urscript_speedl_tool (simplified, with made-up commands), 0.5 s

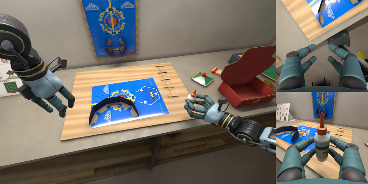R 239 451 361, -63 18 75, 77 0 64, 31, tips 19 -23 131, 19 24 131, -19 24 131, -19 -24 131. L -246 325 239, 0 100 0, 94 0 -34, 31, tips 19 24 131, 19 -23 131, -19 -23 131, -19 24 131. Base. Head 0 47. Camera 579, 0 73 68, 100 0 0

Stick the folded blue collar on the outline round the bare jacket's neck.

right: speedl(in_tool([0.013, -0.001, -0.001, 0.00, 0.00, 0.00]), a=5)
right: rq_move(218)
right: set_thumb([0.000, 0.000, 0.000])
right: set_index([0.000, 0.000, 0.000])
right: set_middle([0.000, 0.000, 0.000])
right: set_ring([0.000, 0.000, 0.000])
left: speedl(in_tool([0.000, 0.000, 0.000, 0.00, 0.00, 0.00]), a=5)
left: rq_move(183)
left: set_thumb([0.000, 0.000, 0.000])
left: set_index([0.000, 0.000, 0.000])
left: set_middle([0.000, 0.000, 0.000])
left: set_ring([0.000, 0.000, 0.000])
set_base([0.000, 0.000, 0.000])
set_head([0.00, 0.00])
